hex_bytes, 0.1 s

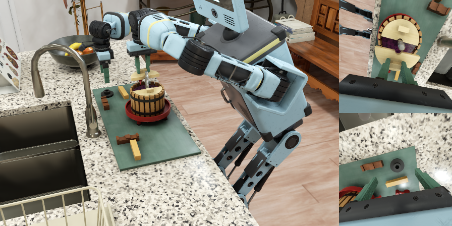R -291 699 1483, 0 100 -1, -31 1 95, 102. L -110 616 1357, 1 100 1, -93 1 -36, 29. Base. Camera 814, 0 52 86, 100 0 0

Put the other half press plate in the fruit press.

80080080080080080012A8118058527F9803824D65800800800
